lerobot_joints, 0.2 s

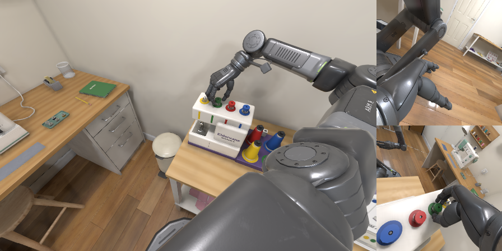R joints 48 89 -46 95 124 -76 -67, 363 -441 1023, 0 0 -100, 36 93 0, 32, tips 15 24 124, 24 70 126, 6 70 125, -10 40 66, -22 39 59. L joints -2 18 -26 32 41 -94 -107, -83 334 540, -77 44 -47, 51 86 -3, 96, tips 15 12 123, 21 -106 124, 4 -106 125, -13 -107 122, -28 -104 102. Torso joints 330. Base. Head -37 49. Camera 59 -49 1418, 51 -40 -76, -61 -80 1
{"right_j1.pos": 48.4, "right_j2.pos": 89.3, "right_j3.pos": -45.6, "right_j4.pos": 94.7, "right_j5.pos": 123.6, "right_j6.pos": -76.1, "right_j7.pos": -67.4, "right_grip.pos": 33, "right_thumb_x.pos": 15.4, "right_thumb_y.pos": 23.6, "right_thumb_z.pos": 123.9, "right_index_x.pos": 23.7, "right_index_y.pos": 70.3, "right_index_z.pos": 125.5, "right_middle_x.pos": 6.1, "right_middle_y.pos": 70.3, "right_middle_z.pos": 125.3, "right_ring_x.pos": -9.8, "right_ring_y.pos": 40.4, "right_ring_z.pos": 65.8, "right_little_x.pos": -21.7, "right_little_y.pos": 39.4, "right_little_z.pos": 59.3, "left_j1.pos": -2.3, "left_j2.pos": 17.7, "left_j3.pos": -26.4, "left_j4.pos": 31.9, "left_j5.pos": 41.0, "left_j6.pos": -94.1, "left_j7.pos": -106.5, "left_grip.pos": 100, "left_thumb_x.pos": 15.0, "left_thumb_y.pos": 12.0, "left_thumb_z.pos": 123.1, "left_index_x.pos": 21.1, "left_index_y.pos": -105.7, "left_index_z.pos": 124.2, "left_middle_x.pos": 4.0, "left_middle_y.pos": -106.2, "left_middle_z.pos": 125.3, "left_ring_x.pos": -12.6, "left_ring_y.pos": -106.9, "left_ring_z.pos": 121.5, "left_little_x.pos": -28.2, "left_little_y.pos": -104.4, "left_little_z.pos": 102.2, "t1.pos": 329.9, "forward.pos": 0.0, "left.pos": 0.0, "turn_left.pos": 0.0, "pan.pos": -37.2, "tilt.pos": 48.7}

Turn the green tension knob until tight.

{"right_j1.pos": 56.8, "right_j2.pos": 79.6, "right_j3.pos": -48.4, "right_j4.pos": 86.0, "right_j5.pos": 120.5, "right_j6.pos": -95.3, "right_j7.pos": -84.2, "right_grip.pos": 34, "right_thumb_x.pos": 15.5, "right_thumb_y.pos": 23.5, "right_thumb_z.pos": 123.9, "right_index_x.pos": 23.8, "right_index_y.pos": 69.7, "right_index_z.pos": 125.6, "right_middle_x.pos": 6.1, "right_middle_y.pos": 70.2, "right_middle_z.pos": 125.4, "right_ring_x.pos": -9.9, "right_ring_y.pos": 40.3, "right_ring_z.pos": 65.4, "right_little_x.pos": -21.4, "right_little_y.pos": 39.4, "right_little_z.pos": 59.4, "left_j1.pos": -2.0, "left_j2.pos": 17.6, "left_j3.pos": -26.5, "left_j4.pos": 31.0, "left_j5.pos": 40.9, "left_j6.pos": -93.7, "left_j7.pos": -106.8, "left_grip.pos": 100, "left_thumb_x.pos": 15.0, "left_thumb_y.pos": 12.0, "left_thumb_z.pos": 123.1, "left_index_x.pos": 21.1, "left_index_y.pos": -105.7, "left_index_z.pos": 124.2, "left_middle_x.pos": 4.0, "left_middle_y.pos": -106.2, "left_middle_z.pos": 125.3, "left_ring_x.pos": -12.6, "left_ring_y.pos": -106.9, "left_ring_z.pos": 121.5, "left_little_x.pos": -28.2, "left_little_y.pos": -104.4, "left_little_z.pos": 102.2, "t1.pos": 330.8, "forward.pos": 0.0, "left.pos": 0.0, "turn_left.pos": 0.0, "pan.pos": -37.3, "tilt.pos": 48.7}
